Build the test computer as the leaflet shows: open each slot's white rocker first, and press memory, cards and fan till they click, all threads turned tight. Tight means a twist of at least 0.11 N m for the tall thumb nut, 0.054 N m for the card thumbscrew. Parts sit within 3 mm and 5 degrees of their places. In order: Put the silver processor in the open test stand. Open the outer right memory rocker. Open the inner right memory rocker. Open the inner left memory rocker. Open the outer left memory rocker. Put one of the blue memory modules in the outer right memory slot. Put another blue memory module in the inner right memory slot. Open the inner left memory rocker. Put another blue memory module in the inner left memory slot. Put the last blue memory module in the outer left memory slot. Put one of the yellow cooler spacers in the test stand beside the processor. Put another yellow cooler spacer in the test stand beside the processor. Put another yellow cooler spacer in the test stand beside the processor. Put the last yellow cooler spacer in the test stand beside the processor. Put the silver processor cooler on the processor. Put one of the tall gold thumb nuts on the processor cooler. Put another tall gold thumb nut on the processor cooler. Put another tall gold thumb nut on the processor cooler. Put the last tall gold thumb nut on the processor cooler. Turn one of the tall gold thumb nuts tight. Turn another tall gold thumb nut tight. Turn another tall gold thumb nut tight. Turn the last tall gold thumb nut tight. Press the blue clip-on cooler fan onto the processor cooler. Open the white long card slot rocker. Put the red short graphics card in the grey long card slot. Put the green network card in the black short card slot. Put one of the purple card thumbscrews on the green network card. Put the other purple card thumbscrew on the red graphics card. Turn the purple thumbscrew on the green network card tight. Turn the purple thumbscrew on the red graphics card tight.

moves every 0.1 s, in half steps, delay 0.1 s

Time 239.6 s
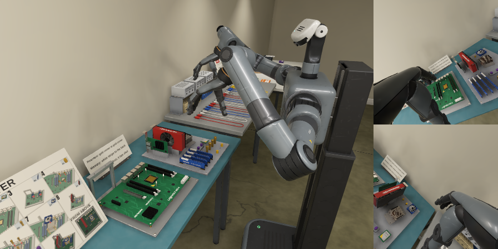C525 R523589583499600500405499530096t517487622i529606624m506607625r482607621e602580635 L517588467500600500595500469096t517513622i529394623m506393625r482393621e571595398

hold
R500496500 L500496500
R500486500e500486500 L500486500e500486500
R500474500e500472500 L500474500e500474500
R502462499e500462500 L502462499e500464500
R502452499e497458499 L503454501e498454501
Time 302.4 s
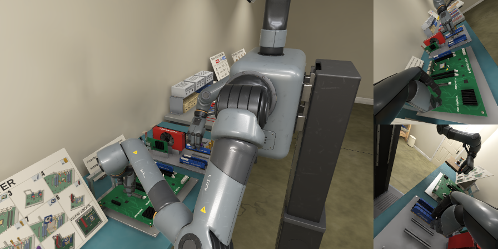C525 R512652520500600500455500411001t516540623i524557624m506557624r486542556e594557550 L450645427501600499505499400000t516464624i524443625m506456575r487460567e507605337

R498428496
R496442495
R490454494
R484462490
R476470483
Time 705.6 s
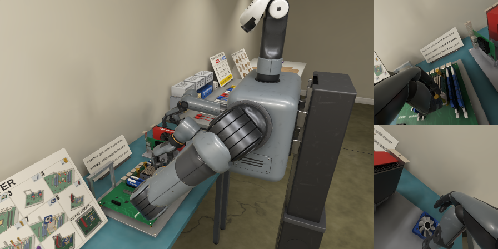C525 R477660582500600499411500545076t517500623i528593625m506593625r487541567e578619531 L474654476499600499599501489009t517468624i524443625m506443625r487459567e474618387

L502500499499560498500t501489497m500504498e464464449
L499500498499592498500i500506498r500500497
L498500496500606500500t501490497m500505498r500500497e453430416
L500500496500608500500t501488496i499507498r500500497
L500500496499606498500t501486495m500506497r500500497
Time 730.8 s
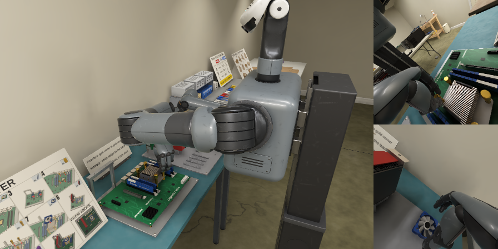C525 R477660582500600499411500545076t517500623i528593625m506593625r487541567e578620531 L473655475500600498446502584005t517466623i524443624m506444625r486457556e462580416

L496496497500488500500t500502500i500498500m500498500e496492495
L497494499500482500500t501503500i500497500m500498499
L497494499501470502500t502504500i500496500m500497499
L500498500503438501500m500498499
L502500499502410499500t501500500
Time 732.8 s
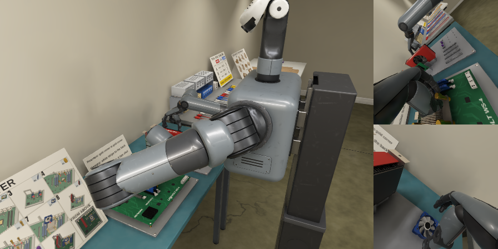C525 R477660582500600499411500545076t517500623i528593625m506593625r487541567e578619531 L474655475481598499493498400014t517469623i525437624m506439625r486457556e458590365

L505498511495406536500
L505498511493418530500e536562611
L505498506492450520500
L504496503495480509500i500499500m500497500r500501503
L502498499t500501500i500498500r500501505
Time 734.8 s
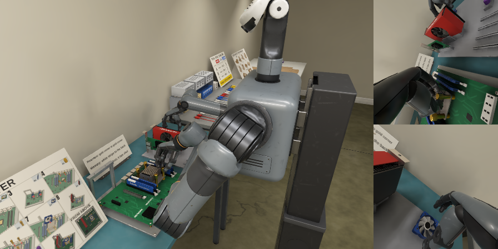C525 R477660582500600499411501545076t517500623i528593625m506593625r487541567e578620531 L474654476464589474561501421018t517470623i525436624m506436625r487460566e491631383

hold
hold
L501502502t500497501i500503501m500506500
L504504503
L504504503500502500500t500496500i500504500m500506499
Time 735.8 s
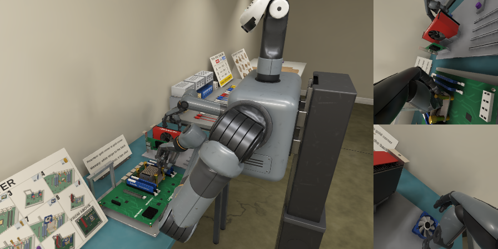C525 R477660582500600499411500545076t517500623i528593625m506593625r487541567e578619531 L475655476461589477553502415009t517467625i525441626m506442625r487460566e492631380

L500500491499568498500t504471487i499514493m500514492
L498500492499568498500t503473488i499514494m500513493r500500497
L499500494502568499500t502475489i499515494r500500497e447442437
L499500494502570499500r500500497
L497500495499570498500r500500497
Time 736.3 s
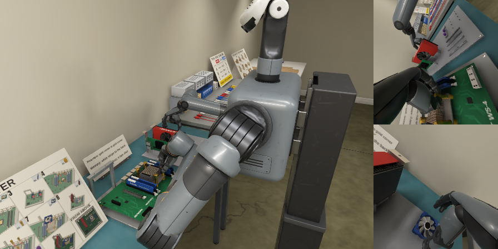C525 R477660582500600499411500545076t517500623i528593625m506593625r487541567e578619531 L475656475455589503496501400005t518463623i525441624m506443624r487460562e480621362

L497500495499568498500
L497502495499568498500t501476490i499516494r500499497
L497502495499570498500
L497502495499566498500
L495502494499562498500t499477490r500499499e453410532
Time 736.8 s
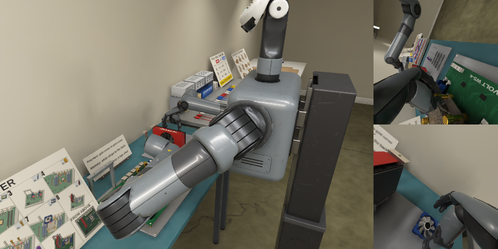C525 R477660582500600499411500545076t517500623i528593625m506593625r487541567e578619531 L474656475467590529436501423004t519463623i525440625m506444625r487459558e463596357

L493502495497564499500e472450534
L495502494498566501500t497479491i498519493r500499499e485486538
L497502495499562498500e491502540
L498502496499554498500t495481492i498520492r500499499
L500500496499536498500
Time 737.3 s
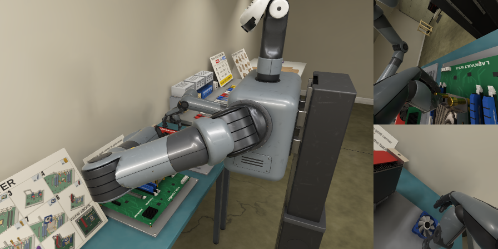C525 R477660582500600499411500545076t517500623i528593625m506593625r487541567e578619531 L473656475488590542404501472002t522460622i525438626m506444625r487458557e455584366

hold
Lt493482492i498521492
hold
Lt495485494i499518493m500510494
Lt497493498i499508498m500504498
L505500496501498502500t500501500i500499500m500499500
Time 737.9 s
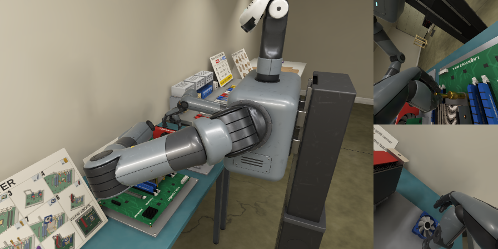C525 R477660582500600499411501545076t517500623i528593625m506593625r487541567e578619531 L473656475496590543401502486002t522460622i525438626m506444625r486457556e455585370

L505498496501494502500t500501500i500499500
L504496494500492500500t500501500i500499500m500498500
L506494495499486498500t499502499i500498499m500498499
L506494495500478500500t499504500i500496499m500496499r500500501
L503496496499462503500t497507500i500498499m500494498r500501505
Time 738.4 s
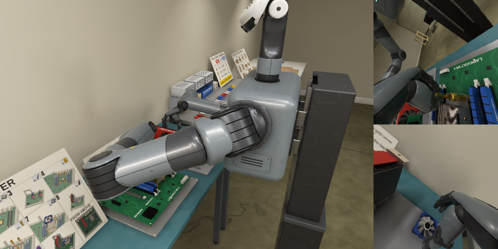C525 R477660582500600499411501545076t517500623i528593625m506593625r487541567e578619531 L473655475492590542402502479009t522464622i525436626m506441626r486457556e455584368

L504500498498448501500t496506501i500501500m500494499
L505500502500442500500r500501505
L509500505502440499500i500502500m500499500r500501505e523542464
L512498505503436501500t499500501m500501501r500501505e548594461
L509498505503432501500r500501504e564618471
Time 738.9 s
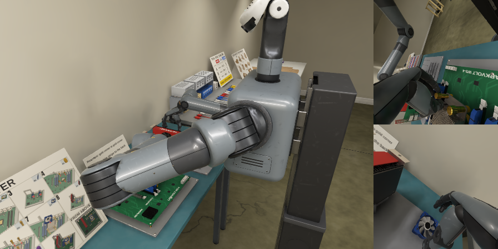C525 R477660582500600499411501545076t517500623i528593625m506593625r487541567e578620531 L473655474474591533422500437019t518470623i525435625m506434624r487459563e458586360

L504498505503426501500t499500500m500502500
L502498508502412504500
L502496513502398504500
L502496513502390504500
L500496509502390504500
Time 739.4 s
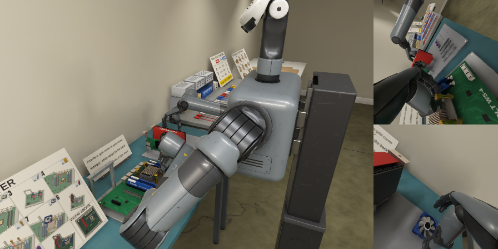C525 R477660582500600499411500545076t517500623i528593625m506593625r487541567e578620531 L475655475457590506486500401018t517470623i525436625m506436624r487460566e477618361

L499498507502402504500
L499498507501418502500e550532589
L497498504499452503500
L498498501499482503500
hold
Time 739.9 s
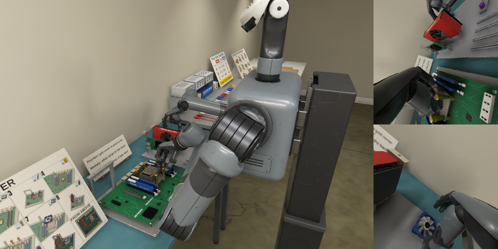C525 R477660582500600499411500545076t517500623i528593625m506593625r487541567e578619531 L475654476463590474559501419018t517470623i525436625m506436624r487460566e493631382

hold
hold
hold
L500502500t500496500i499506500m500505500
L500504500
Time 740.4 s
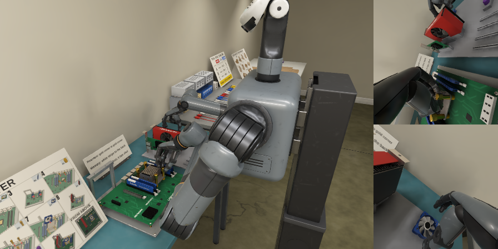C525 R477660582500600499411500545076t517500623i528593625m506593625r487541567e578619531 L475654476463589474561501421018t517470623i525436625m506436624r487460566e493632383

L502504499500502500500i499506499m500505500
L502504499500506500500t500496500m500505500
L501504497500512500500t500501500i500501499m500505500
L501502497500522500500t501496499i500503499m500502499
L502502495500542500500t502485495i499509497m500506496r500500498
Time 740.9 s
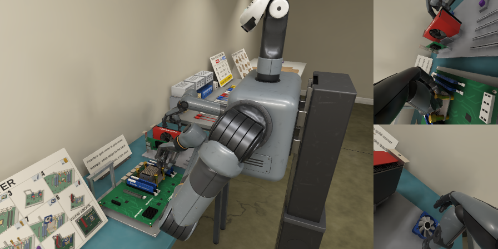C525 R477660582500600499411500545076t517500623i528593625m506593625r487541567e578619531 L475655476462589475557502418009t517467624i525441625m506442625r487460566e492631381

L501502493499560498500t503475490i499513495m500510494r500500497
L501500493499566498500
L501500493502568499500t502476490i499515494m500511494r500500497e450454433
L499500494502568499500i499516494r500500497
L499500494499568498500t500478491
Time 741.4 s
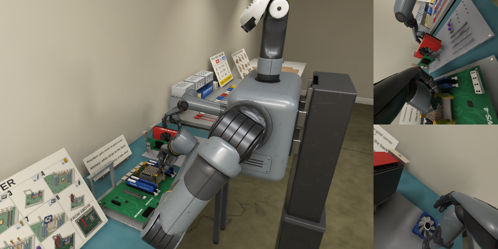C525 R477660582500600499411500545076t517500623i528593625m506593625r487541567e578620531 L475655475455589497508501400004t519463622i525440625m506444624r487460563e482624365

L500500496499568498500i499517493r500500497
L500502496500570500500t497480491i498519492
L500502496500570500500
L502502495499568498500t494482492r500499498
L502502495499566498500
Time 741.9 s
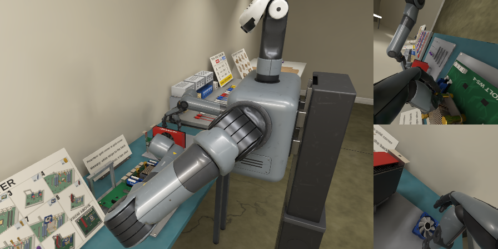C525 R477660582500600499411500545076t517500623i528593625m506593625r487541567e578620531 L473656475463590524446500416002t523460621i525438625m506446624r487460559e466602356

L499502494497564499500t493483493i498521492r500499498e452406534
L497502495498564501500t491484493i498522491r500499498e471446536
L499502494498566501500
L501502493499564498500
L501502493499556498500i498524491m500503498r500499500
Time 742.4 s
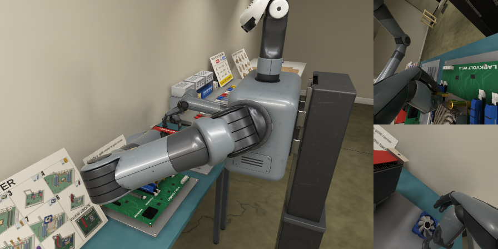C525 R477660582500600499411501545076t517500623i528593625m506593625r487541567e578619531 L472656475483590540408500461001t519461621i525437626m506449622r486458556e455583364

R500496496 L502502490497534499500t501480492i498525490
Lt503482494i498523492m500503499
R500496496 L503502488498504501500t504480493i498523491m500504498
hold
Lt504478491i498524490m500505498
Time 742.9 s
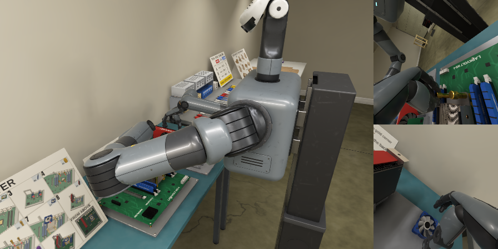C525 R477660582500600499411501545076t517500623i528593625m506593625r487541567e578619531 L473655476495590544401502486000t513462622i525439626m506452620r486457556e455585370

Lt504481492i498521492m500504498
Lt502492497i499509497m500502499
L501504488t500501500i500499500m500499500
R501498497 Li500499500m500498500
Lt500501500i500498500m500497500
Lt500502500i500499500m500497500
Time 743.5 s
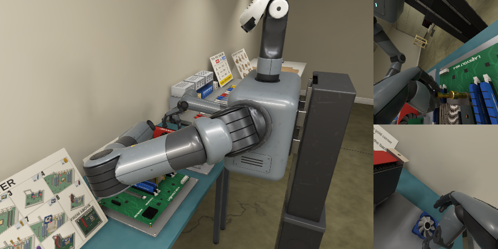C525 R477660582500600499411501545076t517500623i528593625m506593625r487541567e578619531 L473655475495590544401502486003t513464622i525436626m506452620r486457556e455585370

Lt500504500i500497499m500493501
Lt501505501m500486504r500501504
Lt502504501i500499499m500481506r500501505
Lt503503501i500501499m500479507r500501505
R502498499 Li500502499m500478507r500501505
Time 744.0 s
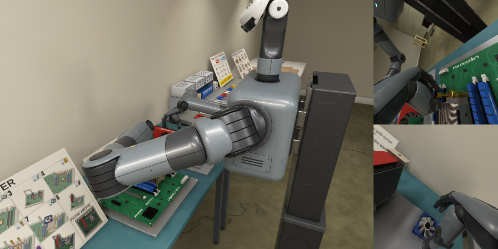C525 R476660582500600499410501545076t517500623i528593625m506593625r487541567e578619531 L472655475495590544401501486012t515469623i525433625m506447619r487458560e455584369

L509506496i500503499m500477507r500501505
R503498501 L507508496496502500500i500503500m500478507r500501504
Li500501500m500497502
Lt502499500m500509499
L500506500t503499500m500512498
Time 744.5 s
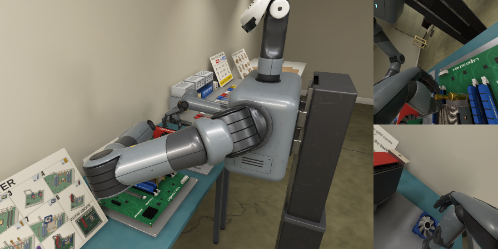C525 R477660582500600499411500545076t517500623i528593625m506593625r487541567e578619531 L473655474495590543401501487024t515471624i525436625m506425627r487459566e455584369

R500502500 L500504500
Re498492496 L500496500m500504499e501494502
Re497484495 L500486500t503499500e501484502
Re497478495 L500476500e500476500
Re496474493 L502468499t499500500e500470500
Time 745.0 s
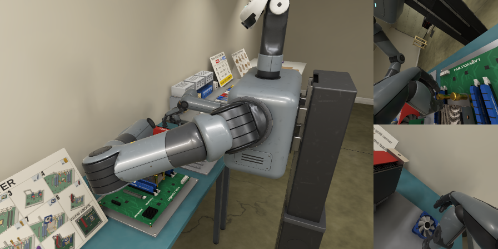C525 R477660582500600499411501545076t517500623i528593625m506593625r487541567e578618530 L473653474496590543401501487018t518470624i525436624m506436625r487459566e455582370

Re496472491 L500464500t499500500e500464500
Re496470491 L500464500e500462500
Re496470493 L500464500e500464500
Re496472493 L500466500e500468500
Re495478494 L500472500e500472500
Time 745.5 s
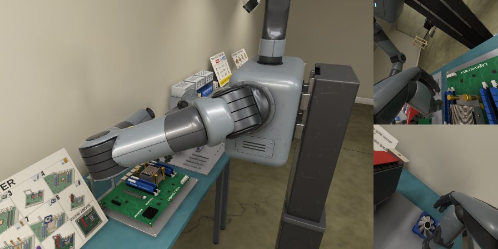C525 R477660582500600499411501545076t517500623i528593625m506593625r487541567e577610528 L473643474495590543401501487018t517470624i525436624m506436625r487459566e455573370

R499498498e497484495 L500480500e500478500
Re498490496 L500488500e500488500
hold
hold
Lt500501500i500499500m500499500
R499498498 L498498496500498500500
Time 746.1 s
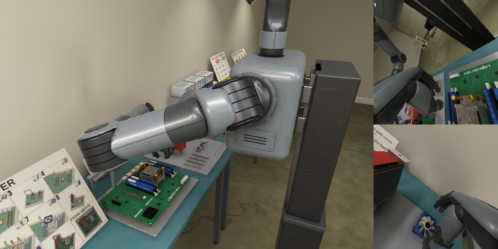C525 R477660582500600499410500545076t517500623i528593625m506593625r487541567e576606527 L473639474495590542401501487018t517470624i525436624m506436625r487459566e455568370

L492500484500486496500
R499500498 L488502470500474491500
L482504458499464489500
R499498498503500501500 L477506449498456487500
R500498500 L476506447497452486500e520480432
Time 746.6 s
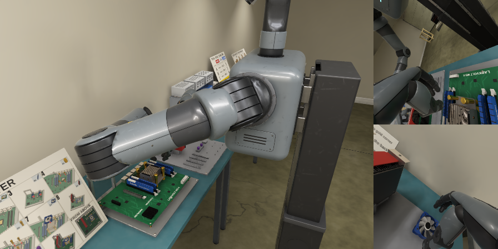C525 R477660582500600499411501545076t517500623i528593625m506593625r487541567e576606527 L470640469493591541405506470020t517471624i525435624m506435625r487459566e457567361

L476506447495452485500e520472437
L476506447493454486500
L476508447493454486500
L475506448493452486500
L475506448490452485500
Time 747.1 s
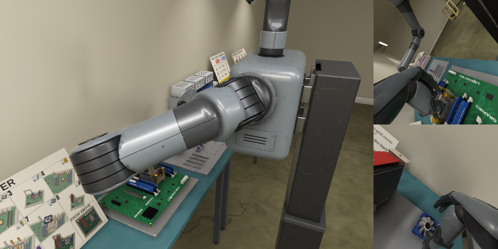C525 R476660582500600500411500545076t517500623i528593625m506593625r487541567e576606527 L463642454488594532429515431020t517471624i525435624m506435625r487459566e463561344

L475506448489454486500
L473506449487456486500
L473506449486454485500
L475506448484454486500
L474506451482456486500
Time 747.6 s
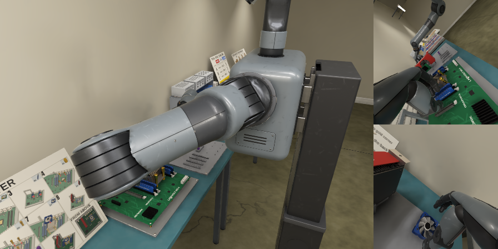C525 R476660582500600500411500545076t517500623i528593625m506593625r487541567e576606527 L456643439491598516469512406020t517471624i525435624m506435625r487459566e469555334

L475506454484458486500
L479504461486466489500
L484502472489476492500
L490502485494486496500
hold
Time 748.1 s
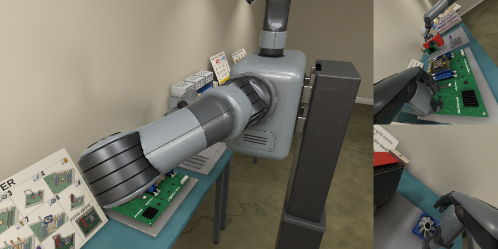C525 R476660582500600500411500545076t517500623i528593625m506593625r487541567e576606527 L450645427499600500503500400020t517471624i525435624m506435625r487459566e474553328

hold
hold
R501516502
R501530502
R501534502
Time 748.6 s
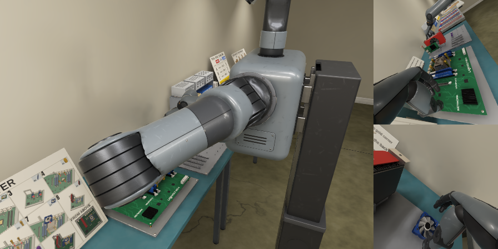C525 R477661582500600500411500545076t517500623i528593625m506593624r487541567e576606527 L450645426499600499505499400020t517471624i525435624m506435625r487459566e474553328

R500530500500502500500
R500528500
R500524500
R502514499
hold
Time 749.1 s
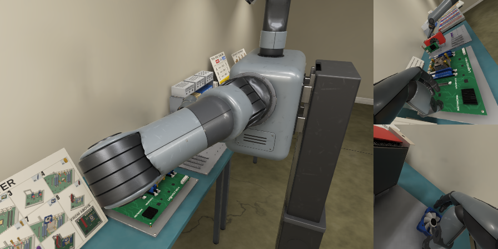C525 R476669582500600500411500545076t517500623i528593625m506593625r487541567e574608525 L450645426499600499505499400020t517471624i525435624m506435625r487459566e474553328

hold
Rt500506500i500496500m500495500
hold
Rt500506500i500496500m500495500
Rt500506500i500496500m500495500
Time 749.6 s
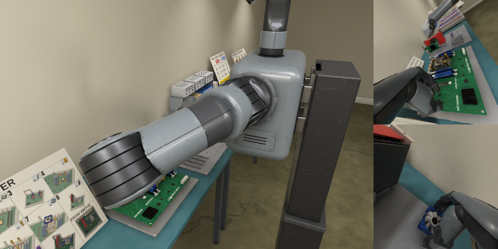C525 R477669582500600500411500545068t517504623i527589625m506589625r487541567e574608525 L450645426499600499505499400020t517471624i525435624m506435625r487459566e474553328

Rt500506500i500496500m500495500
Rt500506500i500496500m500495500
Rt500506500i500496500m500495500
R498502501i500496500m500499500
Rt500499500i500495500
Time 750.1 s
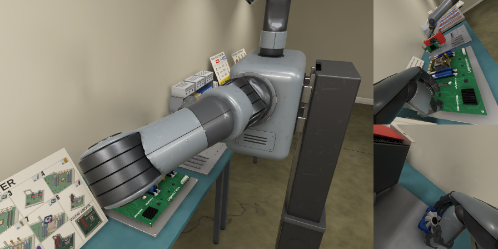C525 R477669582500600500411500545057t517510623i527584625m506583625r487541567e574608525 L450645426499600499505499400020t517471624i525435624m506435625r487459566e474553328

Rt500499500
Rt501512500i500496500m500494499r500500499 L500500500
Rt502526497i499491499m500488498r500500497
Rt503537493i499486498m500484496
Rt503533493i499484498m500484496r500500497
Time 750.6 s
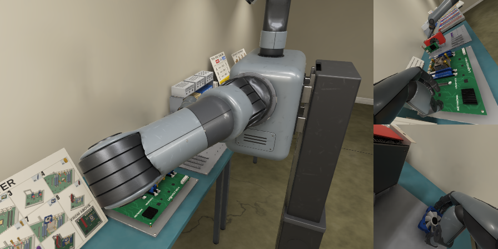C525 R476669582500600500411500545054t516512624i527582625m506582625r487541565e574608525 L450645426499600499505499400020t517471624i525435624m506435625r487459566e474553328

R502498499t503534492i499482497m500482496r500500497
R500492500r500500497
R500484500r500500497
R500482500
R502486499r500500497
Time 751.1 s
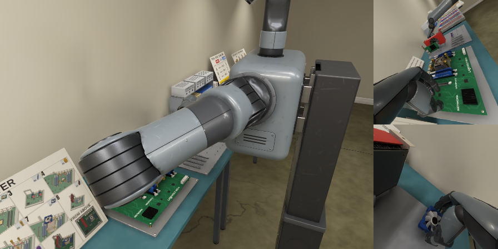C525 R476667582500600500411500545052t516513624i527581625m506581624r487541561e574608525 L450645426499600499505499400020t517471624i525435624m506435625r487459566e474553328

R500492500
hold
Rr500501498
hold
hold
R500470500
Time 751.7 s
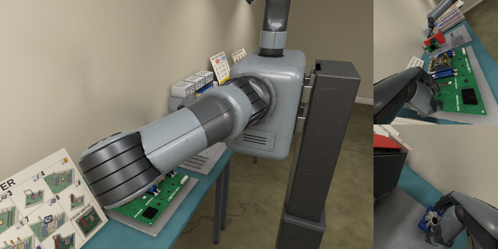C525 R476666582500600500411500545052t516513624i527581625m506581624r487542557e575607526 L450645426499600499505499400020t517471624i525435624m506435625r487459566e474553328

R500440500
R501430497
R500436496
R498444492499498498500
R497450486
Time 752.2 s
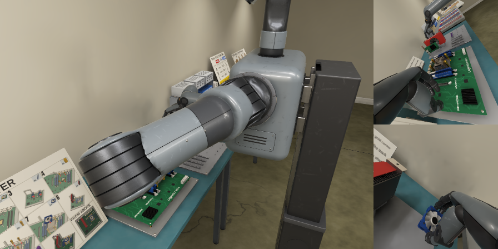C525 R477653582500600500411500545052t516513624i527581625m506581624r487542557e578605528 L450645426499600499505499400020t517471624i525435624m506435625r487459566e474553328

R496456478
R497462470
R496466464
R493470459
R492476451
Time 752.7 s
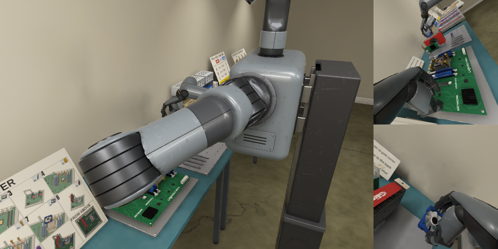C525 R476641575500600500411500545052t516513624i527581625m506581624r487542557e579604529 L450645426499600499505499400020t517471624i525435624m506435625r487459566e474553328

R492480446
R490484438
R490488429
R487494415500498500500
R485496405
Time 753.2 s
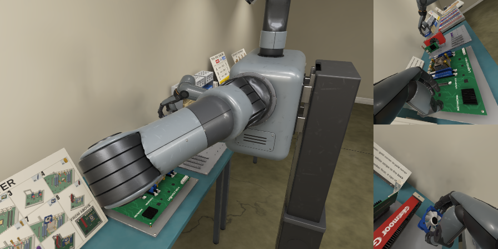C525 R473636559500600500411500545052t516513624i527581625m506581624r487542557e580607525 L450645426499600499505499400020t517471624i525435624m506435625r487459566e474553328

R482498395
R483498392
R482498391
R482498391
R482498391
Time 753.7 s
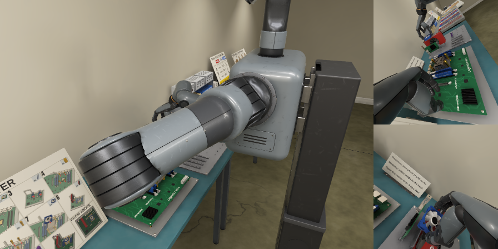C525 R469635531500600501410500544052t516513624i527581625m506581624r487542557e578613517 L450645426499600499505499400020t517471624i525435624m506435625r487459566e474553328

R483498392500498500500
R485498392e469514473
R483498392
R483502401
R487506413
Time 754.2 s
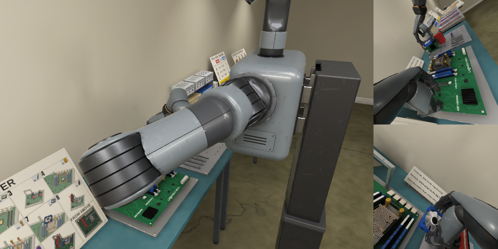C525 R464634501500600501410499544052t516513624i527581625m506581624r487542557e570618509 L450645426499600499505499400020t517471624i525435624m506435625r487459566e474553328

R490510425
R492514437499498498500
R492518448
R492522457
R494526465
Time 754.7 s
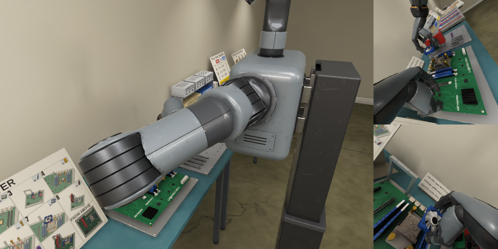C525 R461637482501600501410500543052t516513624i527581625m506581624r487542557e563620500 L450645426499600499505499400020t517471624i525435624m506435625r487459566e474553328

R497532475
R498536483
R500538491e508500503
R501538497
R500532500
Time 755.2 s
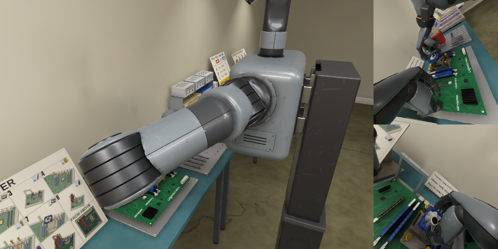C525 R460646475500600501410500543052t516513624i527581625m506581624r487542557e563621498 L450645426499600499505499400020t517471624i525435624m506435625r487459566e474553328

R500518500
hold
hold
hold
hold
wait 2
